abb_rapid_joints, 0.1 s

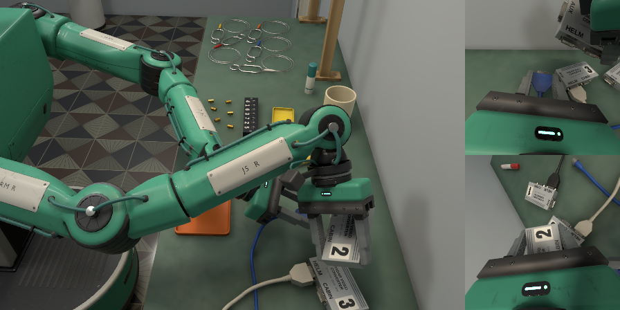R joints 87 19 -61 46 26 -106 134, 835 -376 134, 20 -61 -77, -77 38 -51, 65. L joints 83 -16 -84 52 19 -63 69, 798 -244 75, 90 -13 -42, -18 -98 -8, 39. Torso joints 379. Camera 669 -753 696, -3 73 -68, 100 5 1
T_ROB_R: MoveAbsJ [87.5,19.5,-61.3,46.2,26.4,-106.0,133.8], vmax, fine, tool0;
T_ROB_R: g_MoveTo 64.7;
T_ROB_L: MoveAbsJ [83.3,-16.2,-84.5,51.7,19.1,-62.9,69.3], vmax, fine, tool0;
T_ROB_L: g_MoveTo 38.7;
Set_torso [379.2];

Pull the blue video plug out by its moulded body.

T_ROB_R: MoveAbsJ [87.6,19.5,-61.2,46.1,26.4,-105.9,133.7], vmax, fine, tool0;
T_ROB_R: g_MoveTo 54.6;
T_ROB_L: MoveAbsJ [83.1,-17.2,-81.1,49.5,24.3,-66.5,68.5], vmax, fine, tool0;
T_ROB_L: g_MoveTo 0.5;
